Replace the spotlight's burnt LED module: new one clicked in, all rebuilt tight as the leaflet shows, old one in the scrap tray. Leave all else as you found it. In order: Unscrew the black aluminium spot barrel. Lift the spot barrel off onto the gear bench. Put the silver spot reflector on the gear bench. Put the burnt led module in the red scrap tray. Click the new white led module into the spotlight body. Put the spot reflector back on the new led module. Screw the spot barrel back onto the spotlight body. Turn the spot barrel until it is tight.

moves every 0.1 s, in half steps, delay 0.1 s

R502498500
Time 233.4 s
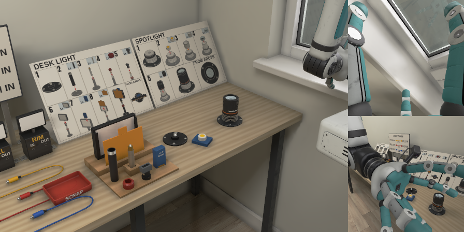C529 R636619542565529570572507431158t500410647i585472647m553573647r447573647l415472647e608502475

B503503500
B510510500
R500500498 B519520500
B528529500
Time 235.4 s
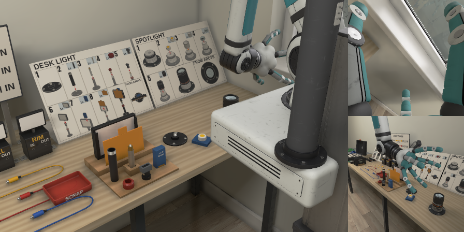C529 R580619553565529570572507431158t500410647i585472647m553573647r447573647l415472647e552502487

hold
R510498500500506500500t500503500i497501500m498497500r502497500l503501500
R516496501498514500500t500507500i493502500m496494500r504494500l507502500
R525494502494524503500t500510500i491503500m495492500r505492500l509503500
R531494501495530505500t500510500i491503500m494492500r506492500l509503500
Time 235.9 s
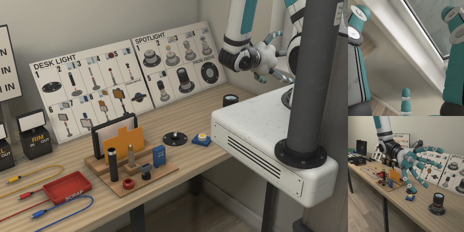C529 R583619553570530565567506426152t500416647i580474647m549568647r451568647l420474647e552502487

R532496498493534505500t500508500i491503500m494492500r506492500l509503500
R528498497491536508500t500506500i490503500m494492500r506492500l510503500
R520500496490534512500t500505500i490503500m494492500r506492500l510503500
R515500495490534514500t500506500i490503500m494491500r506491500l510503500
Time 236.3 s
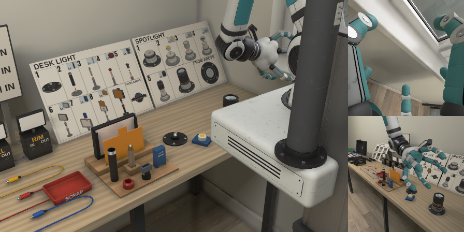C529 R589618553582537544545505411128t500426647i568478647m542558647r458558647l432478647e555502487

R509502494491532518500t500507500i490504500m494491500r507491500l510504500
R503504495491530520500t500508500i490504500m493491500r507491500l510504500
R498504498490530522500t500508500i489504500m493491500r507491500l511504500
R492504501490528524500t500508500i496501500m497497500r503496500l504501500
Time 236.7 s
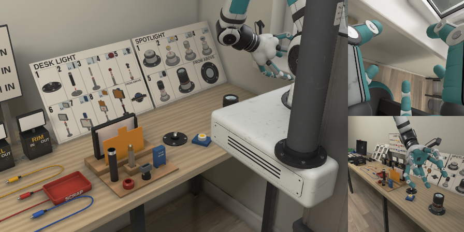C529 R590620551584551521523502403104t500435647i556482647m534547647r466547647l444482647e557502488

R485504505492526526500t500508500i496501500m497497500r502497500l504501500
R479502506493524528500t500508500i497501500l503501500
R474502511493522530500t500501499i493502499m496494499r504494499l507502499
R470500516496520531500t500509498i483506496m490485496r511485496l517506496
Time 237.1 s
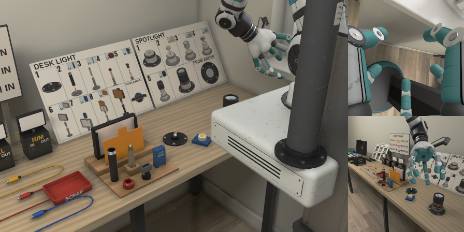C529 R586621552574567502503499400091t500445647i550484647m531543647r469543647l450484647e560501488

R467496520496518533500t500503500i501500500m501500500r500500499l499500500
R462492525498516535500i505498501r497505501l495498501
R459490530501514536500
R457486534503514536500m502503500
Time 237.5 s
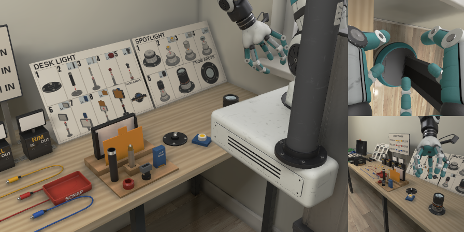C529 R577621557554583492491496400085t500448647i547485647m530540647r471540646l453485647e563501489

R456480538504512536500r499501500
R455476543504510536500l499500500
R453470545507508537500
R454466549509506537500
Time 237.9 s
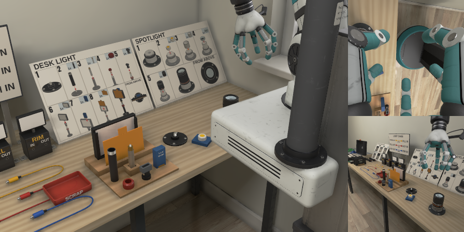C529 R566617566530595491484495401088t500448647i549484647m531542646r470542647l451484647e565501489

R458462550510506535500
R462460548512506532500
R472466536511504525500
R482476524507508517500
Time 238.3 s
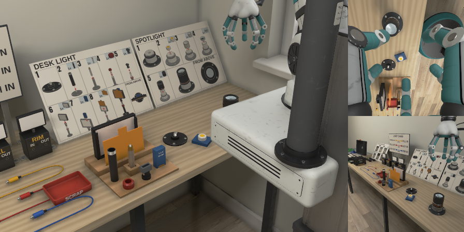C529 R556609577505600498480499402088t500448647i549484647m531542646r470542647l451484647e568500489

R492488512505544507500
R498496502502582502500
R502498498500600500500
R502498498500604500500
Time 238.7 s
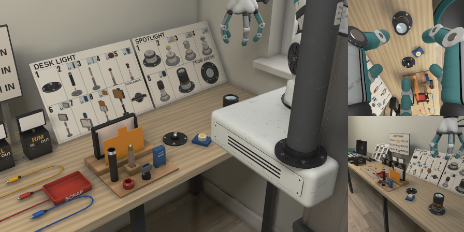C529 R554607580500600500442500418088t500448647i549484647m531542646r470542647l451484647e568500489

R502498498500606500500
R502498498500606500500
R502498498500604500500
R502498498500604500500
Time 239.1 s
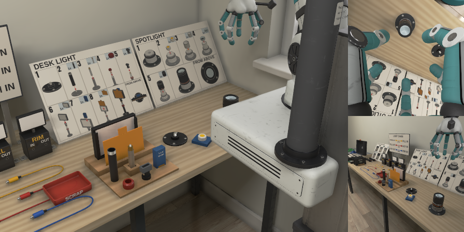C529 R554607580500600500401500484088t500448647i549484647m531542646r470542647l451484647e568500489

R502498498500604500500
R502498498500604500500
R502500498500604500500
R502500498500606500500
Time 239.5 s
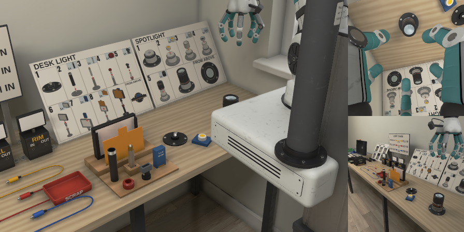C529 R554607580500600500419500559088t500448647i549484647m531542646r470542647l451484647e568500489

R502498498500606500500
R500498500500604500500
R500498500500604500500
R502498498500604500500
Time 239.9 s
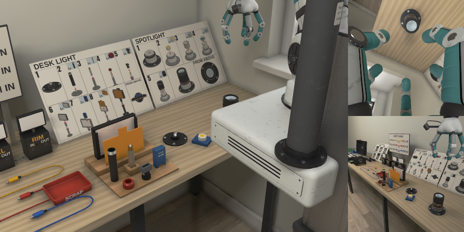C529 R554607580500600500485500599088t500448647i549484647m531542646r470542647l451484647e568500489

R502498498500592500500
R502498498500552500500
R502498498500516500500
hold
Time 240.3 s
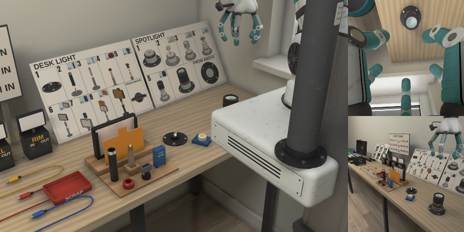C529 R554607580500600500537500593088t500448647i549484647m531542646r470542647l451484647e568500489

hold
hold
hold
R502498498
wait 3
R502504498e500506500
R502516498e500518500
R502528498e500530500
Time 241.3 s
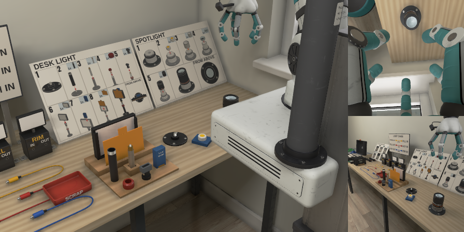C529 R554607580500600500537500593088t500448647i549484647m531542646r470542647l451484647e568501489

R502536498e500538500
R502544498e500542502
R502550498e499544504
R502546498e500542502
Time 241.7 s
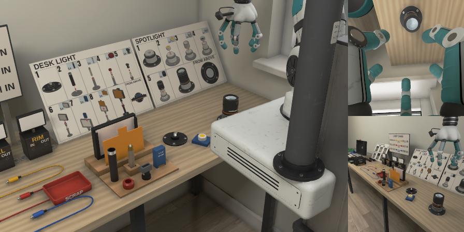C529 R554616579500600500537500593088t500448647i549484647m531542646r470542647l451484647e568508489

R502540498e500542500
R502538500e500542500
R502538500e500542500
R500540498e500542500
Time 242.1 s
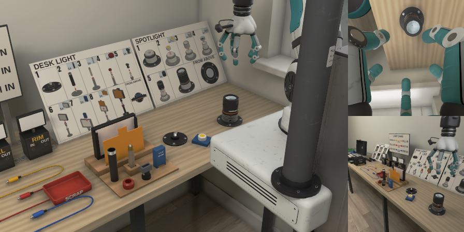C529 R555626579500600500537500593088t500448647i549484647m531542646r470542647l451484647e568518489

R500542498e500542500
R502538498e500542500
R502538500e500542500
R502538500e500542500
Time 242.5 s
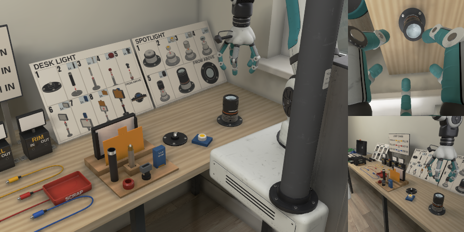C529 R554635579500600500537500593088t500448647i549484647m531542646r470542647l451484647e568527489

R502540498e500542500
R502540498e500542500
R500542498e500542500
R500540498e500542500
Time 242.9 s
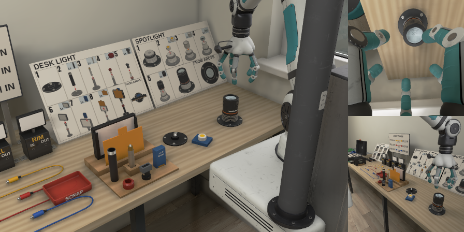C529 R555644579500600500537500593088t500448647i549484647m531542646r470542647l451484647e568536489

R502540498e500542500
R502538500e500542500
R502534500e500540498
R500526498e501538496
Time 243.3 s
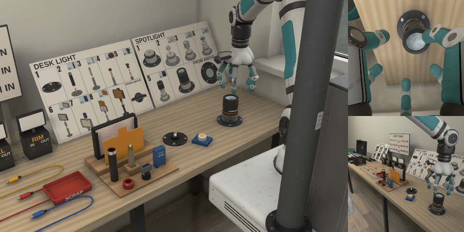C529 R555653579500600500537500593088t500448647i549484647m531542646r470542647l451484647e568545489

R502514498e501524496
hold
hold
hold
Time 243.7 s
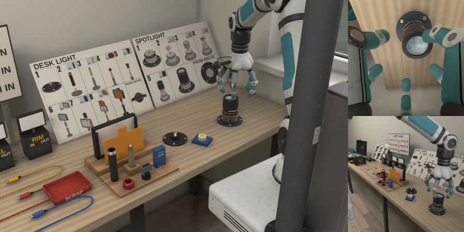C529 R555657579500600500537500593088t500448647i549484647m531542646r470542647l451484647e568550488

R500500498
hold
R498500500t500503500i497501500m498498500r502498500l503501500
R489502506t500505500i495502500m497496500r503496500l505501500
R482508511t500505500
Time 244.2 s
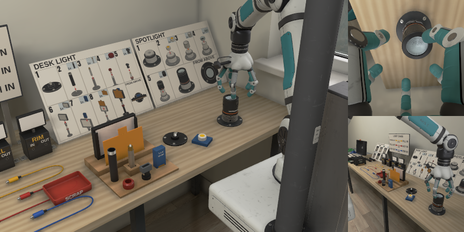C529 R554657580500600500537500593087t500449647i548484647m530542646r470542647l451484647e568550489

R476520514t500505500i495502500m497496500r503496500l505502500
R480534512t500502500i497501500m499498500r501498500l503501500
R489544506t500508498i489503498m494491498r506491498l510504498
R498542500t500501500i499500500m499499500r501498500l502501500
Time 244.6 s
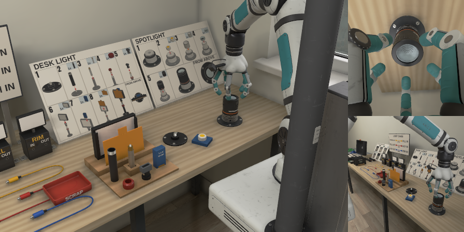C529 R550661582500600499537501593076t500455647i543486647m527537646r473537647l457486647e566553493

R502534498
R502520498m501502501l497499501
R502508498
hold
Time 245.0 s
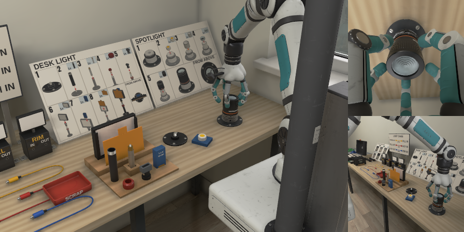C529 R549669583500600500537500593071t500456647i541486647m526535646r475535646l459487647e565556496

hold
Rt500503500i497501500m498498500r502498500l503501500
Rt500507500i494502500m496495500r504495500l507502500
Rt500510500i491503500m495493500r506492500l509503500
R502500498500496500500t500505500i495502500m497496500r503496500l505501500
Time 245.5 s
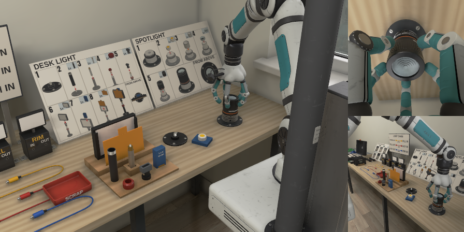C529 R549669583500600500537500593063t500461647i538488647m523532647r477532647l463488647e565556496

R502500498500482500500t500505500i495502500m497496500r503496500l505502500
R500498500500466500500t500502499i498501499m499499499r501498499l502501499
R500498500500436500500t500511496i485504494m491487494r510487494l515506494
R500498500500410502500t500520491i474507487m485477487r518478487l526510486
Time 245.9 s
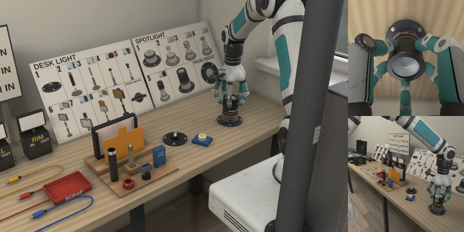C529 R549669583500600499519500598056t500465647i533490647m521529646r477529647l466488647e565556496

R502498500500398502500t500523490i471507486m484475486r521476485l530515484
R502498500500394500500t500522490i473506487m486476487l528516484
R500496500502392500500t500521490i473506487
R500496500500394502500t500520491i474507487r518476486l527514486
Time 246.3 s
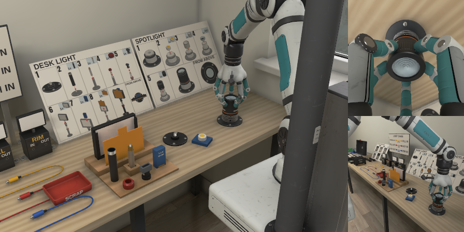C529 R550669582501600499446501584052t500466646i532490646m520527645r480529646l468488646e565556496

R500496500500396502500m484478488r517476486
R498496500500396500500
R498496500500394500500
R498496500500394502500
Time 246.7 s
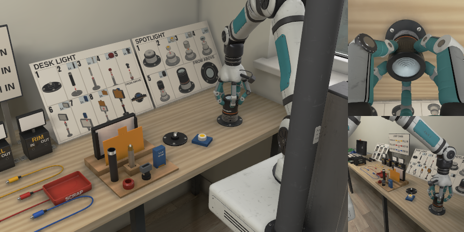C529 R550669583501600500402501520052t500466646i532489646m521527646r480529646l468488646e565556496

R498496500500396502500i474507487m483479487r516476486l526514486
R498496498502396500500
R498494498502394500500
R498494498500394502500
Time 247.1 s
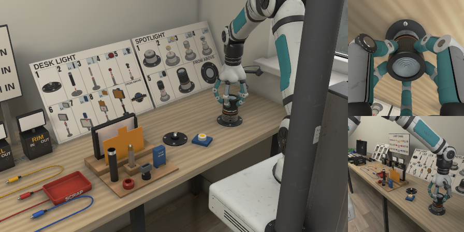C529 R550669583501600500417501445053t500466646i532489646m521527646r480529646l468489646e565556496

R498494498500396502500
R498492498500396500500
R498492498500408500500m482479487r515476486l525514486
R498492498500448500500
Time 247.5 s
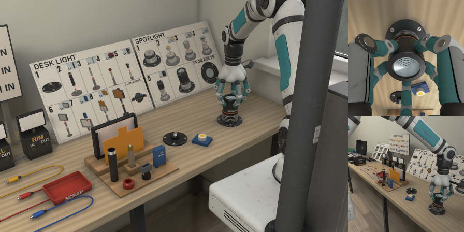C529 R550669583501600500480500402053t500467646i532489646m521527646r481529646l468489646e566556496

R500492498500484502500
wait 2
R498494498t500513495i482505493m488486493r510483492l517509492
R498496498t500503499i496501499m497497499r502496499l504502499
Rt500499500i500499500m500501500r499500500l499500500
R500500498500502500500
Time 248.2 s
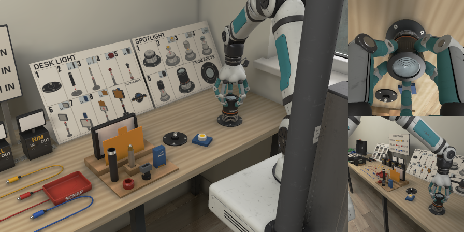C529 R550669583500600500494500400055t500466646i533489646m522528646r480530647l467488647e566555496

R500500498500506500500i500500499m500500499r500500499l499500500
R500500498500516500500t500499500r499500500
R500500498500548500500t500497500i503499500m501503500r498503500l497499500
R500498498500584500500t500492500i506498500m503506500r495505500l494499500
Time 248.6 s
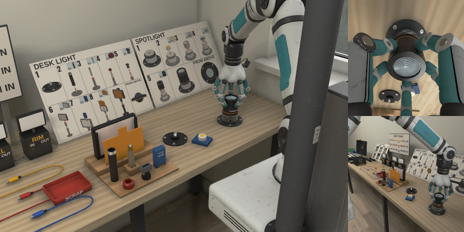C529 R549669583500600500484500401058t500464647i535488646m523529646r479531646l466488647e565556496

R500498498500602500500t500494500i507498501m503507501l494499500
R502498498500604500500m502503500r498502500
R502498498500604500500i502500500m500501500
R502498500500604500500
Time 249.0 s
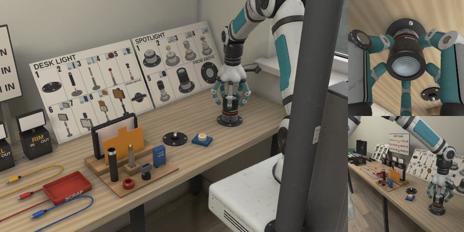C529 R549669583500600500421500438070t500457647i541486647m526535646r475535646l460487647e565556496

R502498500500604500500
R502498498500604500500
R502498498500604500500
R500498498500604500500
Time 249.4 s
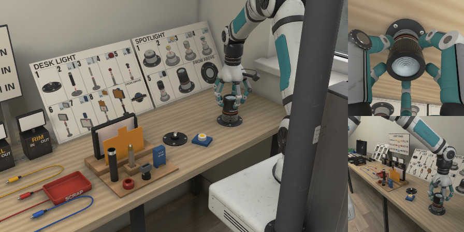C529 R549669583500600500401500512070t500457647i541487646m525535646r475535646l459487647e566556496

R500498500500604500500
R502498500500604500500
R502498500500604500500
R502498498500602500500
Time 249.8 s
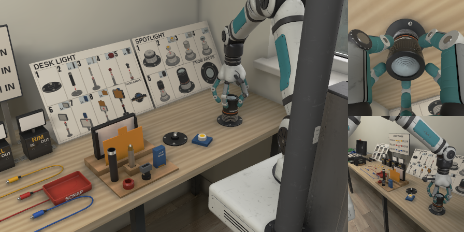C529 R549669583500600500439500579070t500457647i541487646m525535646r475535646l459487647e565556496

R500498498500602500500
R502498498500604500500
R502498500500604500500
R502498500500604500500
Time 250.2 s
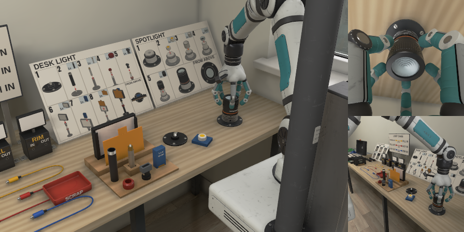C529 R549669583500600500512500599070t500457647i541487646m525535646r475535646l459487647e566556496

R502498498500604500500
R502498498500604500500
R500498498500604500500
R500498498500604500500
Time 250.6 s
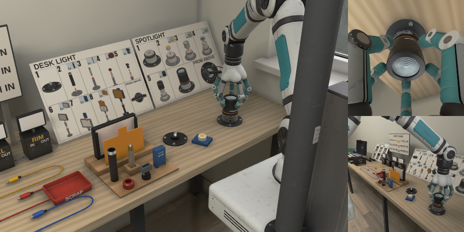C529 R549669583500600500579500562070t500457647i541487646m525535646r475535646l459487647e566556496

R502498498500602500500
R502498500500602500500
R502498500500604500500
R502498498500604500500
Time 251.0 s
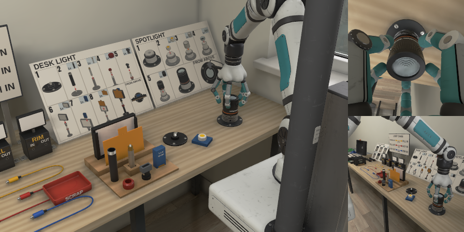C529 R549669583500600500599500489070t500457647i541487646m525535646r475535646l459487647e566556496

R502498498502604498500
R500498498500604498500
R500498498500604500500
R502498500500576500500
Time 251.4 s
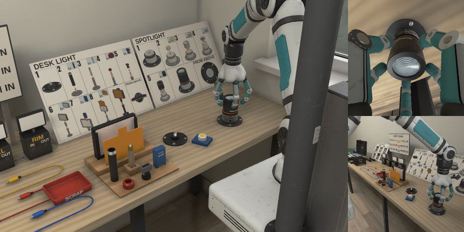C529 R549669583500600500562500422070t500457647i541487646m525535646r475535646l459487647e566556496

R502498500500534500500
hold
hold
Rt500502500i499500500m500499500r501499500l502501500
Rt500506500i495501500m497496500r503496500l505502500
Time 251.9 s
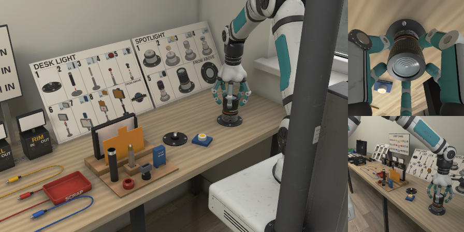C529 R550669583500600500541500409070t500457647i541487646m525535646r475535646l459487647e566556496

Rt500509500i492502500m495493500r505493500l509503500
R502498498502496500500t500505500i491503500m494492500r502496500l505502500
R502498498502480500500t500505500i496502500m498496500r502496500l505502500
R500498498500458500500t500501500i501500500m501500500r500499500l501500500
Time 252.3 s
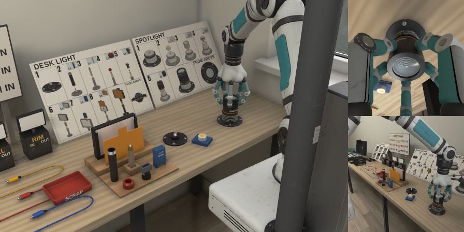C529 R550669583500600500544500410057t500464647i534489647m521530647r478530646l465489647e566555496

R500498498498430500500t500509497i489503496m494491496r508491496l513504495
R502498498500406500500t500517492i478507490m487481490r514482490l523508489
R502498500500396502500t500520491i473508487m484477487r516478488l526509487
R502498500500394502500t500518492i475507488m485478488r515480489l524509488
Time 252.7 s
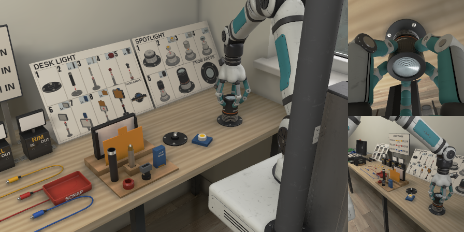C529 R549669583500600500586500448053t500466646i533489646m520529646r480528646l468489646e566556496

R502496500500394500500
R502496500500392500500i476507489m486478489r516481489
R502496500500392500500
R502496500500394502500
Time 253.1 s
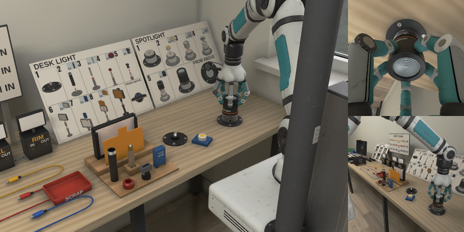C529 R549669583500600500597500526053t500466646i533489646m520529646r479528646l468489646e566556496

R502496500500394502500
R502496500500394500500
R500496500500394500500
R500496500500394500500
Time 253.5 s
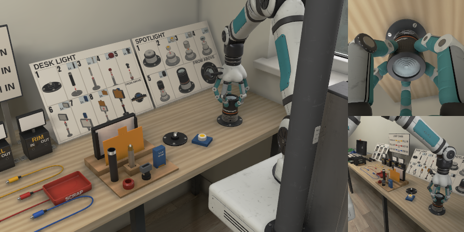C529 R550669582500600500549500587053t500466646i533489646m520529646r480528646l468489646e566556496

R500496500500394502500
R500496500500394502500
R500496500500394500500
R500496500500394500500m487478489
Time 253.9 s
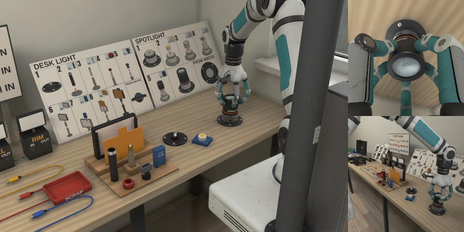C529 R550669583500600500472500596053t500466646i533489646m520529646r480528646l468489646e566556496

R500496500500392500500
R500496500500392500500
R500496500500394500500
R500496500500394500500
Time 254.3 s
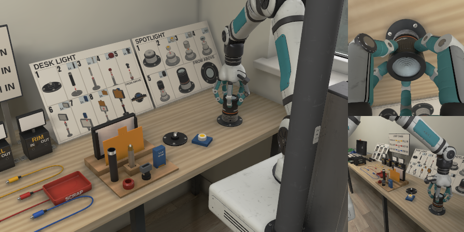C529 R550669583500600500411500546053t500466646i533489646m520528646r480528646l468489646e566556496

R500496498500394500500
R500496498500394500500
R500496498500394500500
R500496498500394500500
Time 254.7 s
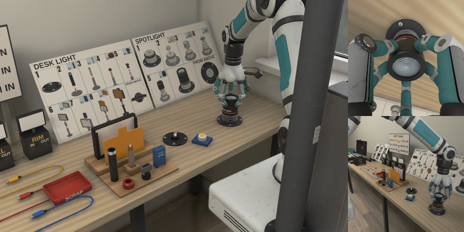C529 R550669583500600500405500468053t500466646i533489646m520528646r480528646l468490646e566556496

R500494498500394500500
R500494498500392500500
R500492498500392500500
R502492498500402500500
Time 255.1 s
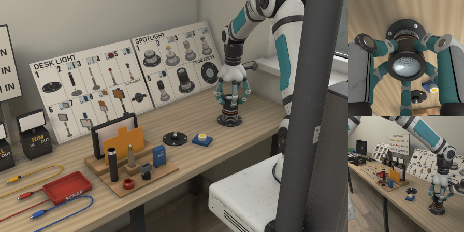C529 R549669583500600500458500409053t500466646i533489646m521528646r480528646l468490646e566556496

R502492498500438500500
Rr515482490l523509489
hold
hold
